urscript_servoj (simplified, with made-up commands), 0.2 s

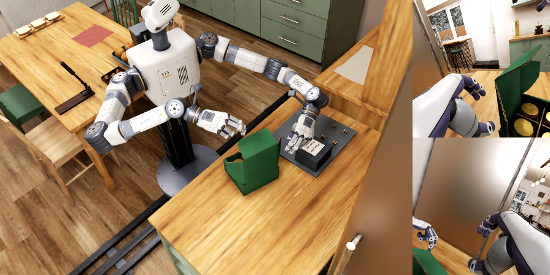R joints 97 40 -75 101 59 -45 57, 643 -27 390, 39 49 -78, 78 27 56, 50, tips 15 14 124, 23 79 125, 6 80 125, -10 40 66, -21 39 59. L joints 69 37 -49 60 113 -66 -27, 690 180 202, -10 -57 -81, -72 61 -34, 50, tips 15 -14 125, 24 -79 125, 6 -79 125, -10 -40 66, -21 -39 59. Torso joints 660. Base. Camera 1327 -473 1288, -60 29 -74, 54 83 -12
right: servoj([1.6906, 0.6926, -1.3061, 1.7676, 1.0308, -0.7769, 0.9956])
right: rq_move(121)
right: set_thumb([0.015, 0.014, 0.124])
right: set_index([0.023, 0.079, 0.125])
right: set_middle([0.006, 0.080, 0.125])
right: set_ring([-0.010, 0.040, 0.066])
right: set_little([-0.021, 0.039, 0.059])
left: servoj([1.1972, 0.6434, -0.8501, 1.0466, 1.9659, -1.1532, -0.4754])
left: rq_move(122)
left: set_thumb([0.015, -0.014, 0.125])
left: set_index([0.024, -0.079, 0.125])
left: set_middle([0.006, -0.079, 0.125])
left: set_ring([-0.010, -0.040, 0.066])
left: set_little([-0.021, -0.039, 0.059])
set_torso([0.660])
set_base([0.000, 0.000, 0.0000])

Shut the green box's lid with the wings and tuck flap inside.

right: servoj([1.6099, 0.7224, -1.3293, 1.6730, 1.3199, -0.6786, 0.7099])
right: rq_move(122)
right: set_thumb([0.015, 0.015, 0.124])
right: set_middle([0.006, 0.080, 0.126])
left: rq_move(121)
left: set_ring([-0.010, -0.041, 0.065])
